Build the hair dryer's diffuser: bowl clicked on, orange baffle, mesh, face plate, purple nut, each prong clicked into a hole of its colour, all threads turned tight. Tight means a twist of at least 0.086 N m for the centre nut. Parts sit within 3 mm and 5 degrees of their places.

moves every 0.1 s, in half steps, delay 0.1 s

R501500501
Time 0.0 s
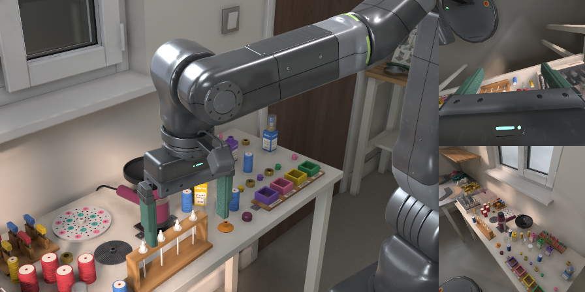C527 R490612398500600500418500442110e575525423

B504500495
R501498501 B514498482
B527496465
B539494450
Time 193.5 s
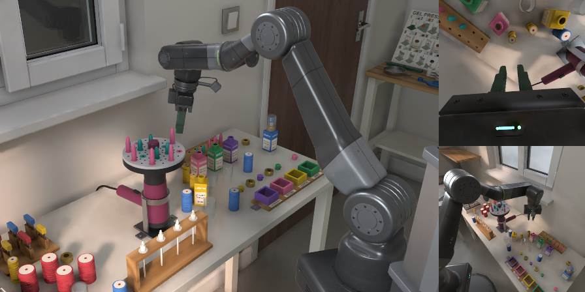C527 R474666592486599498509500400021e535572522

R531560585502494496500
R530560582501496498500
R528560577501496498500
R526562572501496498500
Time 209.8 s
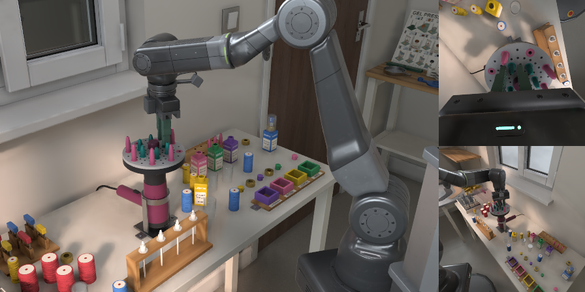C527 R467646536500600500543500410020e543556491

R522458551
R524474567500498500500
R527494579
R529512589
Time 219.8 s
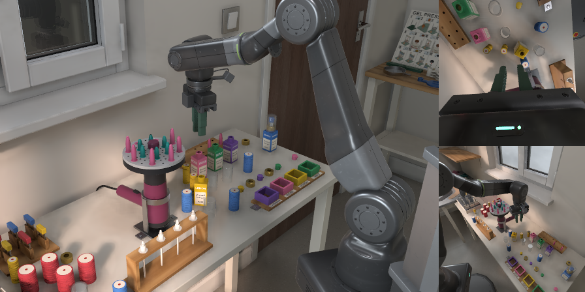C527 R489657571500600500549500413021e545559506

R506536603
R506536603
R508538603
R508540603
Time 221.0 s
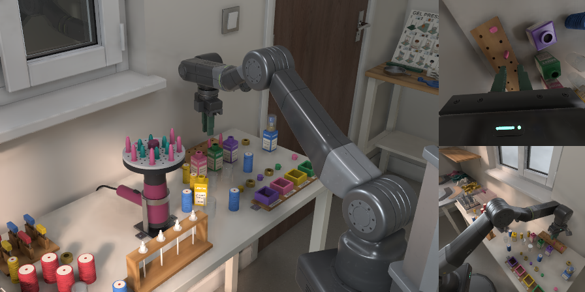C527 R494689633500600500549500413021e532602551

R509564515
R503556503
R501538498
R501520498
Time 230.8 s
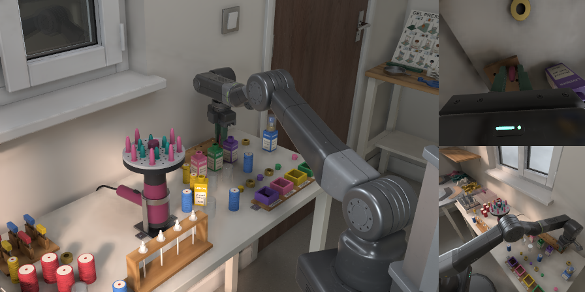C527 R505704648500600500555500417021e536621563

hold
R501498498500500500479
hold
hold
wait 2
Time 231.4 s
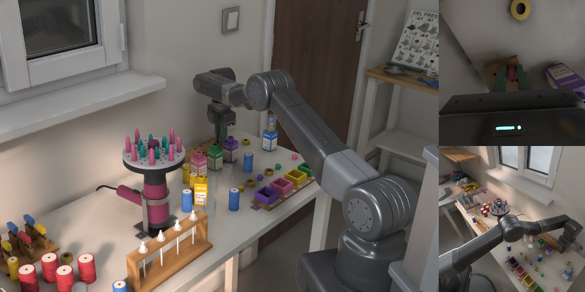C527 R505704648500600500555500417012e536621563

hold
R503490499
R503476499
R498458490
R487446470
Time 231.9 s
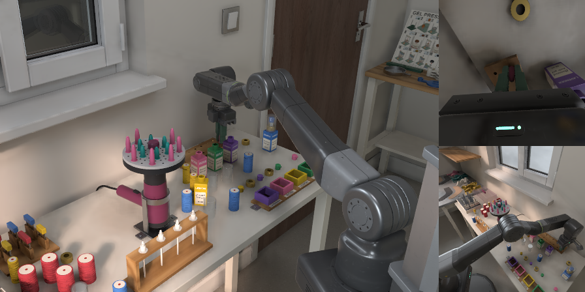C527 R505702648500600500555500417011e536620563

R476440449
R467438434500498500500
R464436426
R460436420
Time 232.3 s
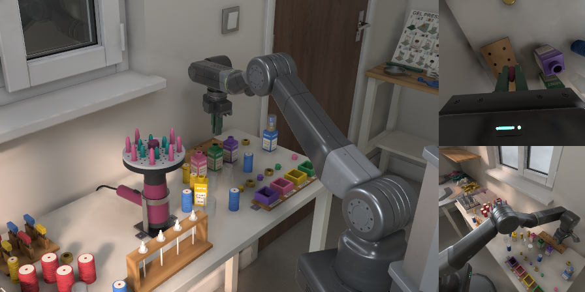C527 R500690638500600500556500417011e535606556

R462438416500498500500
R464440413
R465442409
R466446407498498499500
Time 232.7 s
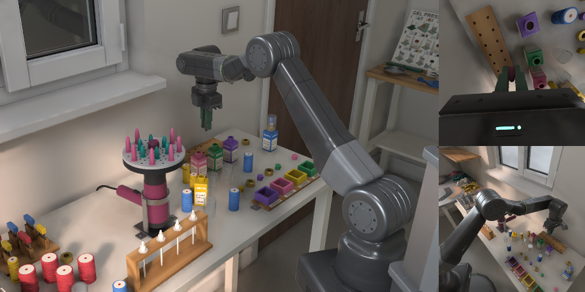C527 R492677620500600501557500418011e534589542

R467450405
R467452405499498502500
R465452404499498502500
R463454404
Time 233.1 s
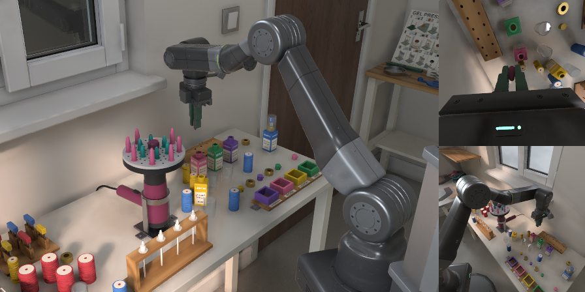C527 R484666600500600500558500418011e534576528

R463456404498498499500
R463458404
R461458403500498500500
R461460403500496500500
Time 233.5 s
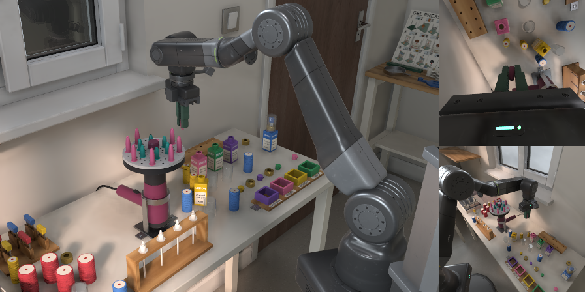C527 R475656579500600500559500419011e535568514

R461460403
R463462404
R465468409
R469476419499498502500
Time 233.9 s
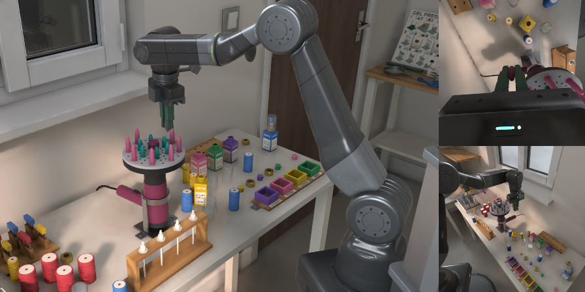C527 R466648558500600500560500420011e536563502

R477486438
R489504469
R499518493
R502520501
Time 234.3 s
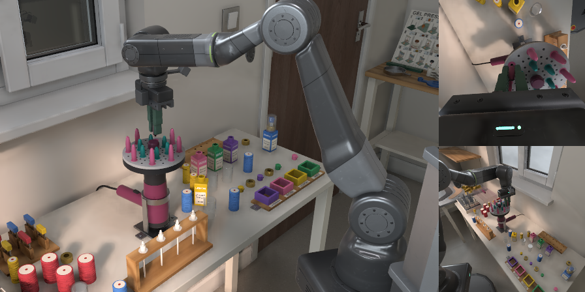C527 R461646545500600500561500421011e536561496

R504514500
R503506499
hold
hold
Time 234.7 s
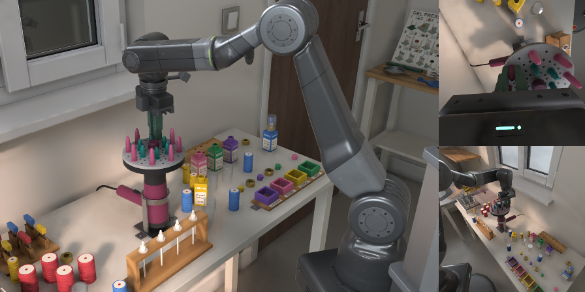C527 R461649545500600500561500421011e535561497

R501516492
R500530485
R499530482
R500528485
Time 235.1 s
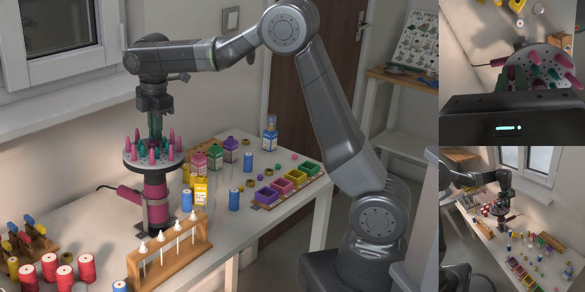C527 R461649545499600502561502420011e535561496

R499514491
R499500497
R499496497
R499496497
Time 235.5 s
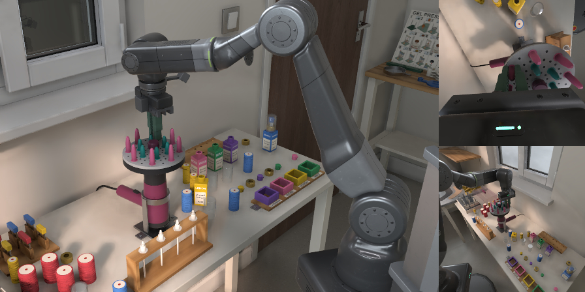C527 R461649545501600501561500421011e534562496

hold
hold
R501496498
R503496499
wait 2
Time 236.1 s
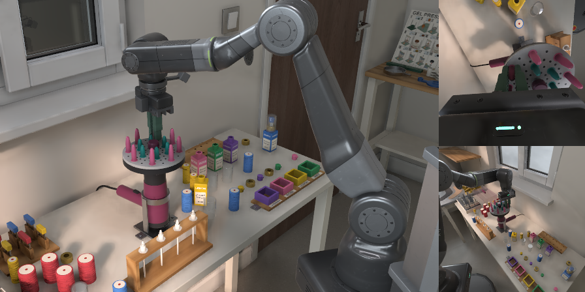C527 R461649545500600500561500421011e534562497

R502504494
R503512493
R503520488
R504526486
R504528486
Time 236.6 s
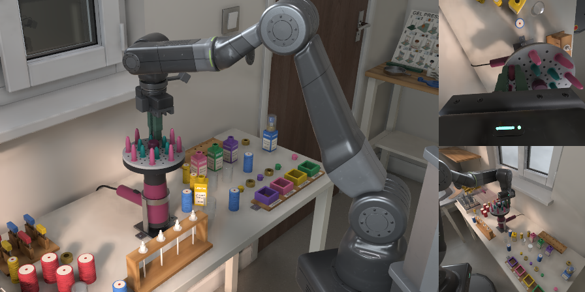C527 R461649545499600501561502421011e535561496

R503526488
R502512494
R503500499
R504496502
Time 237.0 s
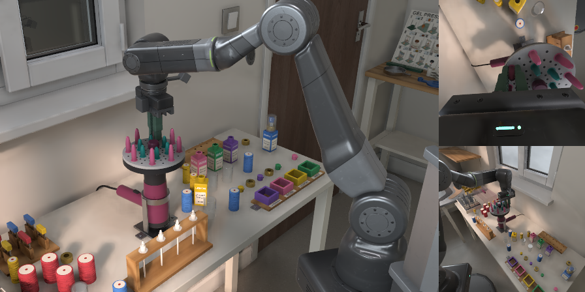C527 R461649545500600501561501421011e535561496

R503496499
hold
hold
R503496499500500500510
R503496499500500500509
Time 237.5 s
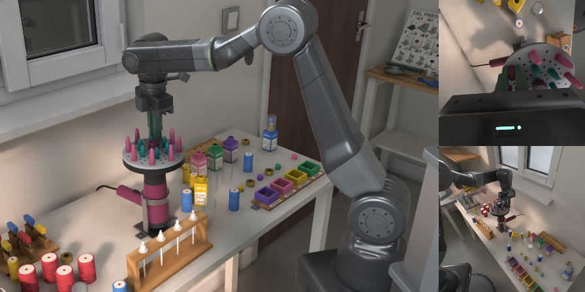C527 R461649545500600500561500421011e535562496

hold
hold
hold
hold
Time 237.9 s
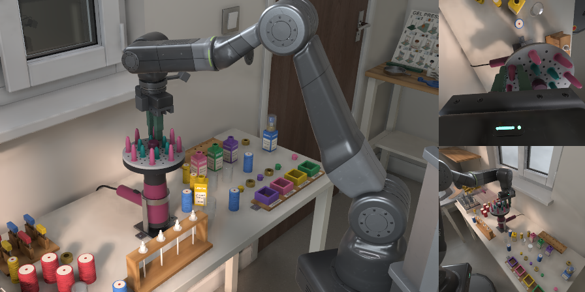C527 R461649545500600500561500421020e535562496

R503486499
R503464499
R503444499
R503434499
R503446499
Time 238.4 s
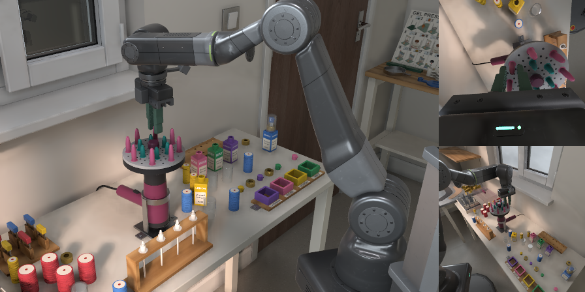C527 R461642545500600500561500421020e536561496

R503472499
hold
hold
hold
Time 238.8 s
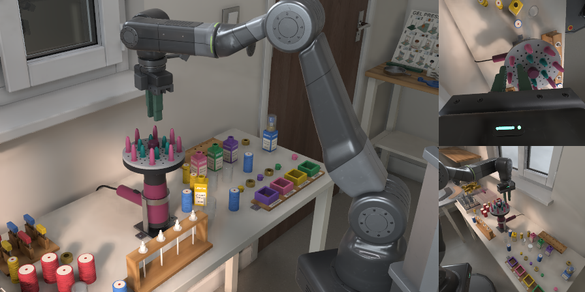C527 R461635545500600500561500421020e538560495

hold
hold
R503500499
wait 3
R520484489500500500540
R541468476500500500540
R563452464499500502540
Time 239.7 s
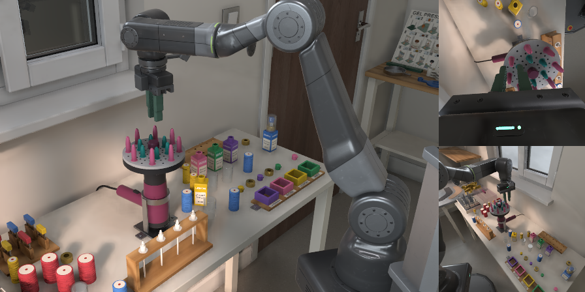C527 R462634545500600500561500421020e539559495

R572444459500500500540
R565450465500500500540
R546464474500500500540
R524482489498500499529
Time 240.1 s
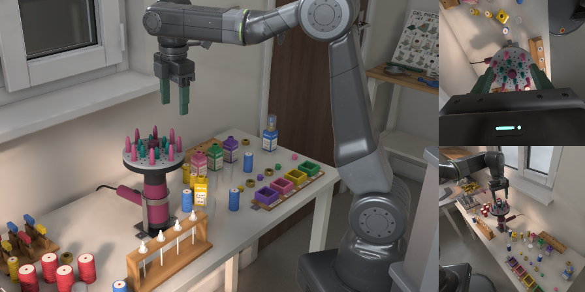C527 R476624537499600500561501421081e554551488

R508494497
hold
hold
hold
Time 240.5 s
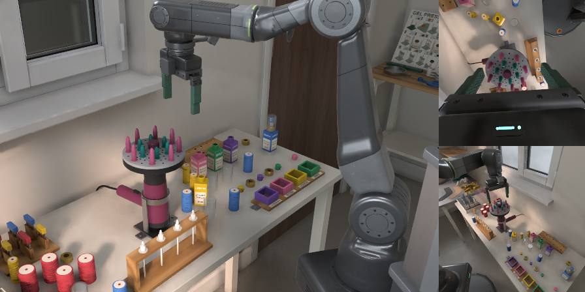C527 R478622535500600500561500421110e556550487

hold
hold
hold
hold
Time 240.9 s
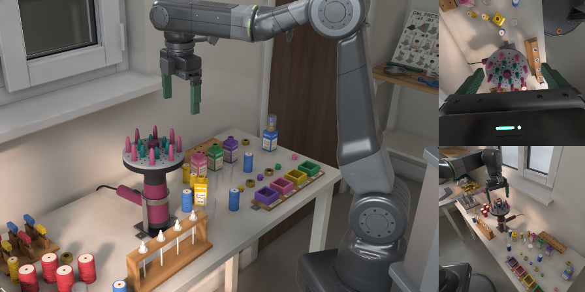C527 R478622535500600500561500421110e556550487

hold
hold
hold
hold
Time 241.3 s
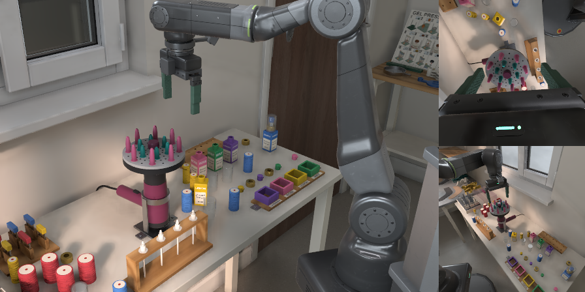C527 R478622535500600500561500421110e556550487

done
